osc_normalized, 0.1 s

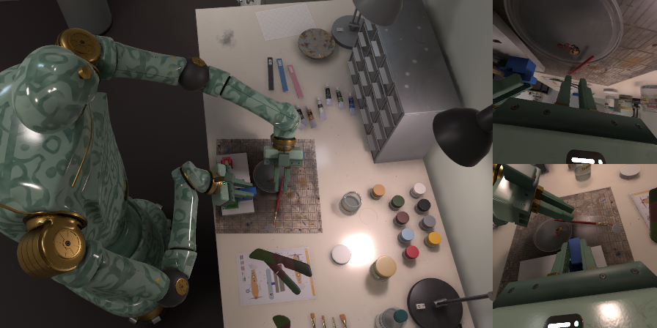R 495 15 60, 79 5 -60, 6 -100 0, 21. L 594 27 46, -7 -74 -67, 100 -9 0, 15. Base. Camera 422 -522 1354, 5 43 -90, 100 -6 3

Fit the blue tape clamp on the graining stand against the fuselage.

[0.000, -0.002, 0.028, -0.001, 0.005, -0.003, 1.00, -0.001, -0.028, -0.042, 0.000, 0.000, 0.000, 0.73, 0.000, 0.000, 0.000]
